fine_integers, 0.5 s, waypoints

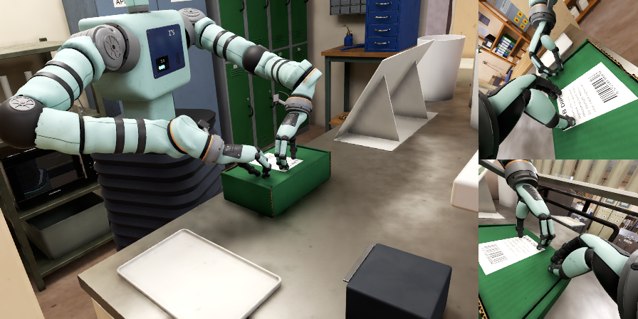R 414 -255 88, 26 48 -83, 96 -6 27, 5, tips 13 31 104, 18 48 105, 4 49 105. L 462 -178 87, 4 -1 -100, 17 98 0, 49, tips 13 -8 105, 18 -69 105, 4 -69 105. Base. Camera 666 -988 456, -35 85 -39, 94 34 -9
41443,-25526,8803,-20183,-20313,-8241,469,1305,3145,10381,1760,4832,10489,366,4917,10466,46213,-17776,8714,2720,30931,-109,4896,1275,-782,10465,1804,-6939,10532,368,-6936,10500,0,0,0

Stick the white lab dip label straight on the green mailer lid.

41447,-25499,8404,-20189,-20261,-8164,655,1206,2928,10485,1797,4805,10486,346,4809,10506,47191,-18137,8202,1604,30077,566,4999,1275,-882,10465,1604,-7139,10532,363,-7179,10599,1,-2,1
